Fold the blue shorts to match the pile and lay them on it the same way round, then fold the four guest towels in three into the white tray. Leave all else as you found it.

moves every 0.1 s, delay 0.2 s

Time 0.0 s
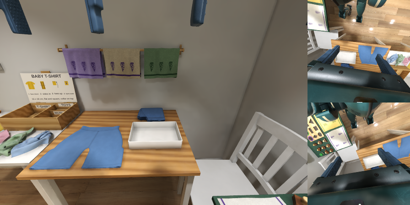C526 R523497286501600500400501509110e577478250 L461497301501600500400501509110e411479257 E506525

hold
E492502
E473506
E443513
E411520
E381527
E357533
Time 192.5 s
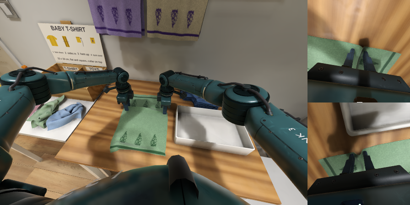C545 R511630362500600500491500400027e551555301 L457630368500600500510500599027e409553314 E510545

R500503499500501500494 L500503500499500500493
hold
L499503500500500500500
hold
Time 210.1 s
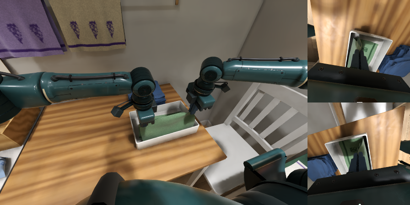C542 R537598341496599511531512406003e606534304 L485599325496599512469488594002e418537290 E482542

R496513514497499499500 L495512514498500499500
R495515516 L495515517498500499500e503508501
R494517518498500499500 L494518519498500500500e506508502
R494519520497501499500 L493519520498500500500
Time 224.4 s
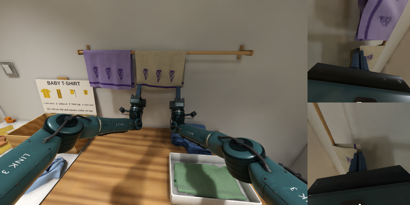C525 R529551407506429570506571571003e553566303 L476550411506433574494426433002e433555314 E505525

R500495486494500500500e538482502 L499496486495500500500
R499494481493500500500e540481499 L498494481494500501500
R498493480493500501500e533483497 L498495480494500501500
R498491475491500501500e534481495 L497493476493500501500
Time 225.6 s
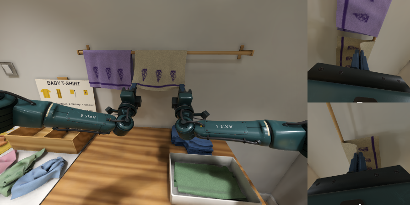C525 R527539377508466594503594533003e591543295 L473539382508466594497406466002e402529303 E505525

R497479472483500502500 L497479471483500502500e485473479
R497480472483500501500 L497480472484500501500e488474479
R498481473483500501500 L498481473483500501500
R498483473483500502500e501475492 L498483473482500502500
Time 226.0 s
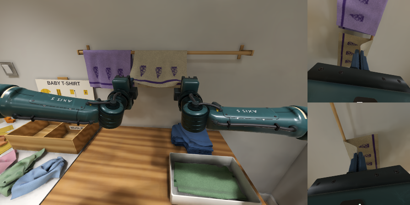C525 R526531365508490599501600510003e594533292 L472531369508490599499400490002e396518294 E505525

R497484474482500502500 L497484474482500502500
R497484474482500502500 L497484474482499502500
R496485474482500502500 L497485475482499502500
R497487475482501502500 L497486475482500502500
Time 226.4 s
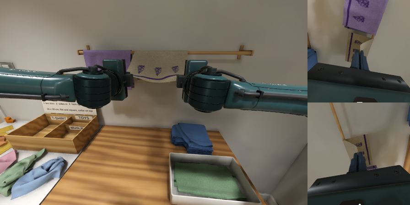C525 R525523353508515598499599485003e594523289 L471523358509515598501401515002e393509286 E505525

R497487475481500501500 L496487476481500501500
R497488476481500501500 L496489477481500501500
R497490477482500502500e492479493 L497491477482500502500
R497492478484500502500e494477489 L497493478484500502500
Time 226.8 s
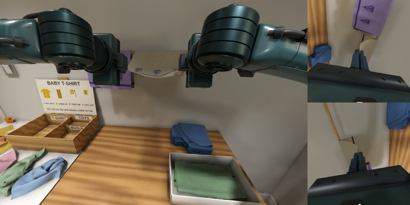C525 R523517343508540591497592460003e591516288 L470517347508540591503408540002e393504280 E505525

R497493479486500501500e495476487 L497493479486500501500
R496494480487500501500e495478488 L497494480487500501500
R496494481488500501500e495480488 L497495482488499501500
R497495482488500501500e495481487 L496495483488499502500
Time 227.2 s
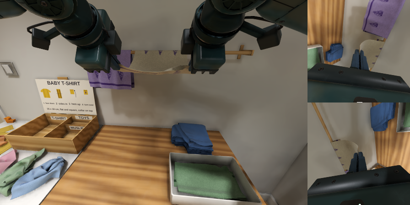C525 R522514334507560580495580441003e588506283 L469514338507559580505419559002e394500277 E505525

R497496483488500501500e495482487 L496496483488500501500
R496497484488500501500e495484488 L496497484488500501500
R495498485488500501500e494485489 L496498486488500501500
R497499490491500501500e496490493 L497499490491500501500
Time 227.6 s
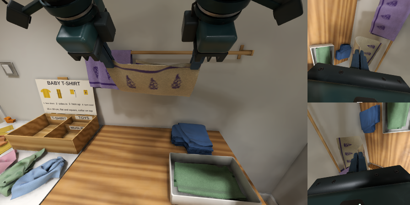C525 R521512326506572569494569428003e586499277 L467512331506572569506431572002e395498276 E505525

hold
hold
hold
R500500500
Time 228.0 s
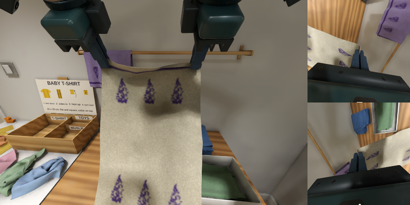C525 R520512323505579561493561421003e585496276 L466512327506579561507439579002e396497276 E505525

hold
hold
hold
hold
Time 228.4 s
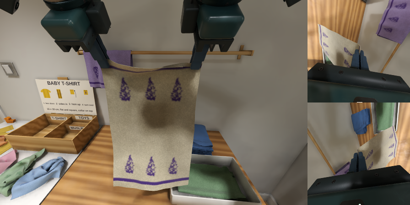C525 R520512323505579561493561421003e585496276 L466512327505579561507438579002e396497276 E505525

R495502517501500500500 L495502517501500500500
R490505534503500500500 L490505534502500500500
R487508543503500500500 L487508543503500500500e497510508
R488507542503500500500 L488507542503500500500e498508507
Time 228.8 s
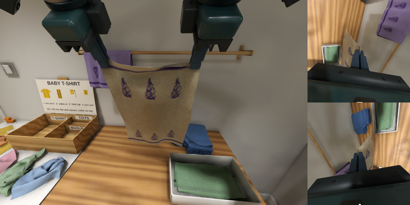C525 R518512327505578562493562422003e582497279 L465512332505578562507438578002e395499278 E505525

R490506538504500500500 L490505537504500500500
R491506537504500500500 L491506536504500499500
R491508537503500499500 L492508536503500499500
R492508535503499499500 L492508536503500500500
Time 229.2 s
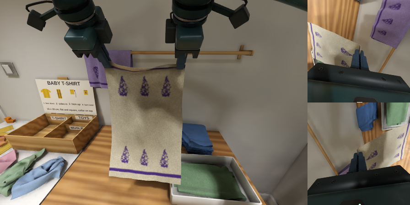C525 R514515344505576565493566425003e576500284 L460515348505575565507434575002e395503282 E505525

R493509532503499500500e487506508 L494508533503500500500
R495509531503500501500 L495508531503500500500e504505508
R495509531503500500500 L495509530e505504508
R495510530 L495510530502500500500e505506509
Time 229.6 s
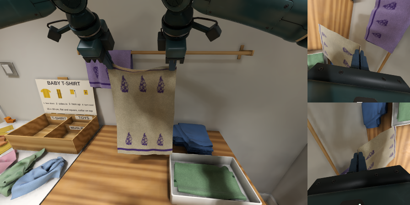C525 R511518358506573568494568427003e569503288 L457518363506573568506432573002e396506286 E505525

R495510529502500500500 L495511530502500499500e505508510
R495510529503500500500 L495510529503500499500
R495511528 L496511528
R496512527502500500500 L497512527502500500500
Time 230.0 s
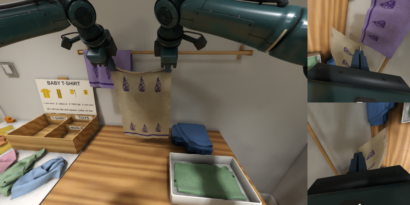C525 R508522371506571570494570429003e563507292 L455522376506571570506430571002e398509290 E505525

R498512526503500500500 L497512526502500500500
R498512524 L498512524503500500500
R498513523502500500500 L499513523
R499513521502500500500 L499512521502500500500
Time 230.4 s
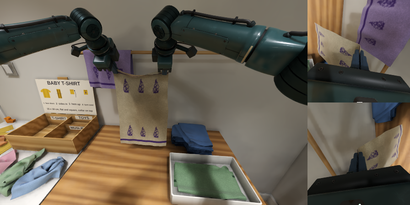C525 R507527382506569572494573432003e557512296 L453527387506569572506428569002e401513294 E505525

R500508513 L500507513
hold
R500499499
hold
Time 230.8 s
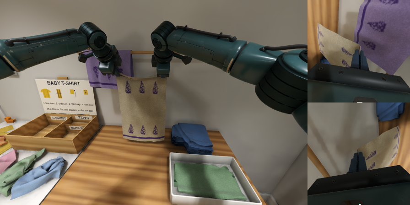C525 R507531389506567574494574433003e554515297 L453532394506567574506426567002e404515297 E505525

hold
hold
hold
hold
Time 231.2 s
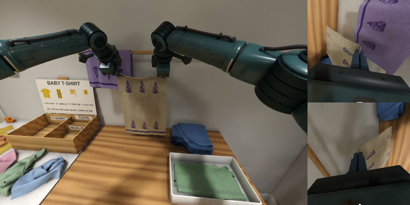C525 R507531389506567574494574433003e554515297 L453531394506567574506426567002e403515297 E505525

E501502
E506517
E514541
E520560
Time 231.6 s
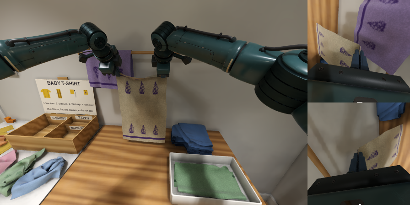C526 R507531389506567574494574433003e554515297 L454531394506567574506426567002e404515297 E505525

E519558
hold
hold
hold
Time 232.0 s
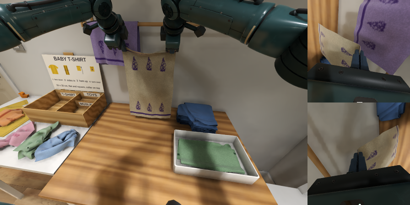C538 R518526389511567573489574434003e559510294 L465526397512567573511426566002e409510305 E509538

hold
hold
hold
hold
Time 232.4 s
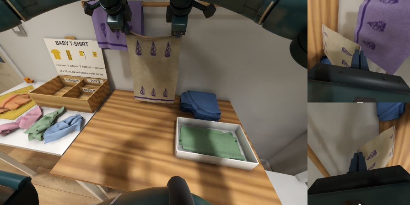C540 R520526389512567573489574434003e560509294 L468526398513567573512426566002e410509306 E510540

hold
hold
hold
hold
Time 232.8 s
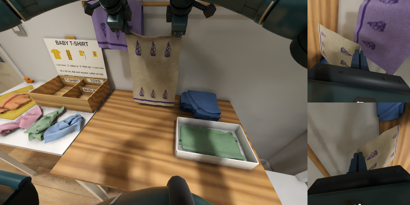C540 R520526389512567573489574434003e560509294 L468526398513567573512426566002e410509306 E510540

hold
hold
hold
hold
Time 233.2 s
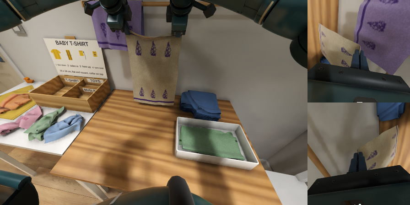C540 R520526389512567573489574434003e560509294 L468526398513567573512426566002e410509306 E510540

hold
hold
hold
hold
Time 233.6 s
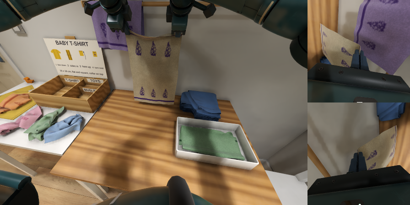C540 R520526389512567573489574434003e560509294 L468526398513567573512426566002e410509306 E510540

hold
hold
hold
hold
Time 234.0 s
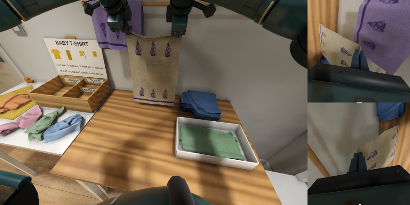C540 R520526389512567573489574434003e560509294 L468526398513567573512426566002e410509306 E510540

hold
hold
hold
hold
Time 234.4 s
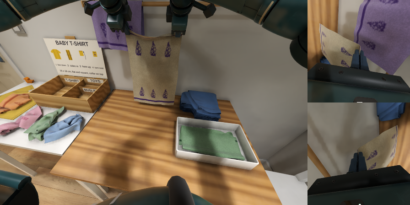C540 R520526389512567573489574434003e560509294 L468526398513567573512426566002e410509306 E510540

R500506501 L499506501e499499499
R500512501 L499512501
R501516501499500500500 L499515501499500500500
R501515499498500500500 L500516499
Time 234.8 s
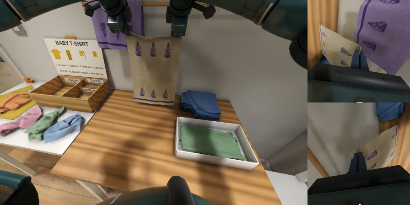C540 R520528389512567573489574434003e561510294 L467528398512567573511426566002e409509306 E510540

R500514494498500500500 L499515495498500500500
R498515489497500501500e509499499 L498515489497500501500
R497516483496500501500 L497516482496500501500
R496517478496500501500 L496518477496500501500
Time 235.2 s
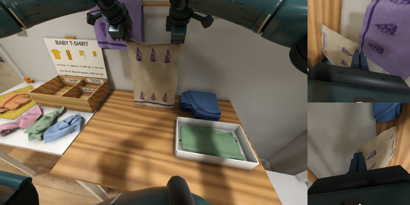C540 R520534387512570571488572431003e564512294 L467534396512569571512428568002e407511306 E510540

R496521474494500501500 L495521475494500501500
R495524473492500501500 L495524473492500501500
R495528472491500501500 L496528472491500501500e488504494
R495531470491500501500 L495531470491500502500e487504493
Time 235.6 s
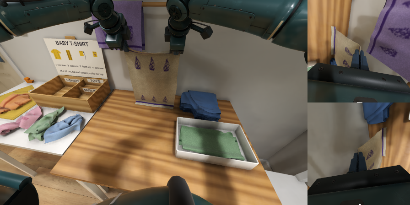C540 R518543377511575565487566426003e569513294 L465543386511575565513434574002e401513303 E510540

R494533467491500501500 L495533468491500502500e487506493
R494534467491500502500 L494535466491500501500e486509493
R494536466491500502500 L493536465491500501500e486510493
R494535466491500502500 L494535466491500502500e487509494
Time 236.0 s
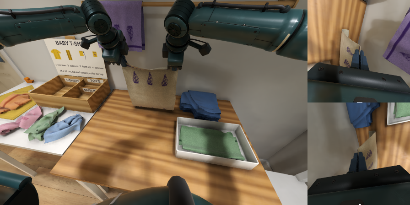C540 R516557364509583555486556418003e574516294 L463557373509582556514443581002e395516300 E510540

R494535466491500501500 L495535466490500502500e489509495
R495533468491500501500 L495533467491500501500e490509495
R495533468491500501500 L494533468492500501500
R494531469492500501500e505509501 L494531470493500502500
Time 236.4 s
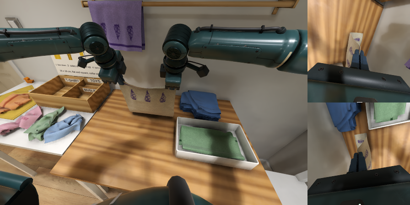C540 R514571350508589545485546412003e578521294 L461571359508589545515454588002e390520298 E510540

R494530471493500501500 L495530471493500501500
R495529471493500502500 L495530471492500501500
R495530471493500501500 L495530471493500501500
R495529472493500501500 L496529471493500501500
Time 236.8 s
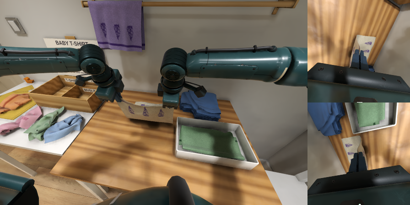C540 R512584337506593535485536408003e579525295 L458584346506593536515464592002e387524296 E510540

R495529471493500501500 L495529471493500501500
R495529471493500501500 L495529471493500501500
R495531470493500501500e499513502 L495530470493500501500e496507498
R494531470494500501500 L495530470493500501500
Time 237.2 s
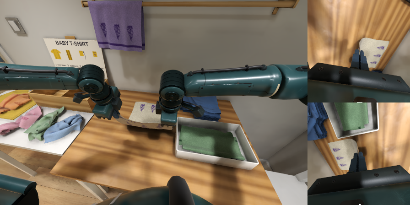C540 R510597325505596526484527405003e580532296 L456597334505596527516473595002e384529295 E510540

R494531469494500502500 L494531469494500501500
R494534466494500501500 L494534466494500501500
R494535466495500501500 L494535466495500501500
R494535466495500501500 L494535466495501501500
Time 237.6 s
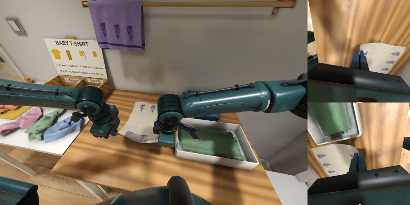C540 R507610312503598518483518403003e578539297 L454610321503598518516482597002e382533294 E510540

R495532469495500501500 L495532469495501501500
R495527475496500501500 L496527475495500501500e498517500
R496522481497500501500 L497521481e498517499
R498517487e495510500 L498517487e499512500
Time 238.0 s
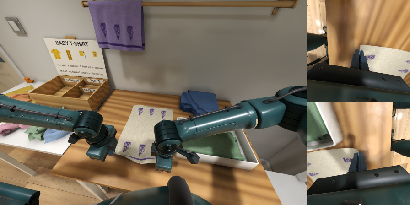C540 R505624299502599511483512402003e576548298 L452624308502599511517489598002e382540294 E510540

R499513491e495507500 L499513491
R499510494e496505500 L499510494
R499506497
hold
